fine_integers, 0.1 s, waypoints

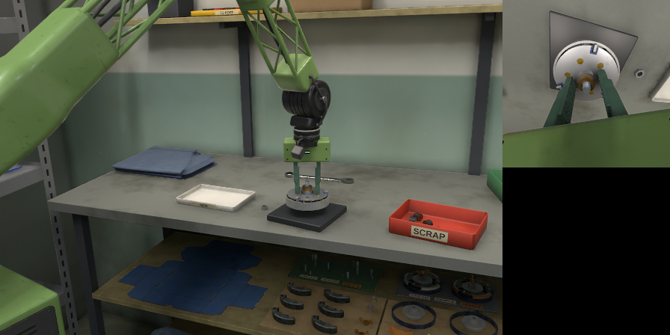R 893 -105 66, 0 0 -100, -50 87 0, 39. Base. Camera -145 -722 511, 76 58 -30, 60 -80 -4
89290,-10518,6621,8102,-30336,22,3882,0,0,0

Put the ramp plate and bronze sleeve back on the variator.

89291,-10517,8021,8101,-30332,33,3882,-5,1,0
